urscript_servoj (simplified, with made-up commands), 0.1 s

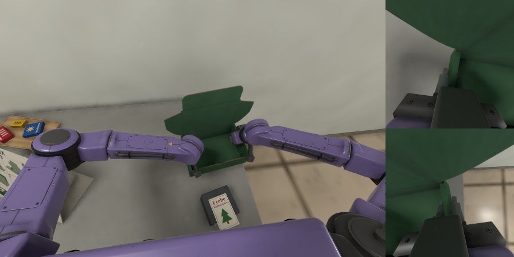R joints 60 70 95 122 -115 -69 74, 487 -250 123, 45 6 -89, 14 -99 0, 13. L joints 78 16 76 107 -102 -101 138, 449 -12 123, 45 7 -89, 14 -99 0, 13. Torso joints 823. Base. Head -7 54. Camera 123 -9 749, 58 -7 -81, -12 -99 0
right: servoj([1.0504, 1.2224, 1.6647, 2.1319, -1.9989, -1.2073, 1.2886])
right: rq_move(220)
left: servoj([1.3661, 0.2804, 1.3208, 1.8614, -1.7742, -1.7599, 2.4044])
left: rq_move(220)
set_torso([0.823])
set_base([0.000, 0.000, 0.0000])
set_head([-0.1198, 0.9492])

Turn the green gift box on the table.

right: servoj([1.0522, 1.2266, 1.6636, 2.1341, -1.9878, -1.2074, 1.2725])
right: rq_move(236)
left: servoj([1.3674, 0.2750, 1.3203, 1.8585, -1.7715, -1.7681, 2.4205])
left: rq_move(236)
set_base([0.000, 0.000, -0.0866])
set_head([-0.1203, 0.9476])
